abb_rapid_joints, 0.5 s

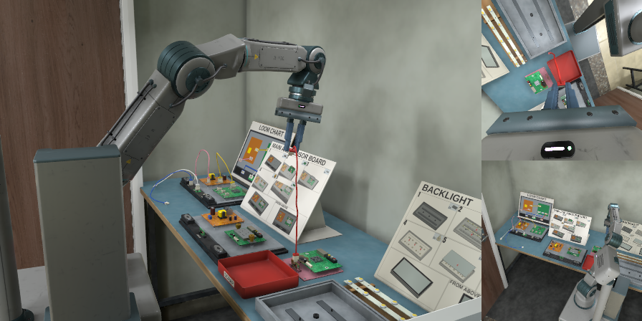R joints 113 33 47 69 -22 99 -56, 86 -513 1200, -4 20 -98, 26 95 18, 14. Torso joints 547. Base. Camera -933 -8 1431, 92 -33 -23, -34 -94 0
MoveAbsJ [113.3,33.2,46.6,68.9,-22.0,99.0,-55.9], vmax, fine, tool0;
g_MoveTo 13.5;
Set_torso [547.1];
Set_base [0.0,0.0,0.0];

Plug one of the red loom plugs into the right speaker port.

MoveAbsJ [113.2,33.2,46.6,68.9,-22.1,99.1,-55.8], vmax, fine, tool0;
g_MoveTo 0.0;
Set_base [78.5,0.0,0.0];
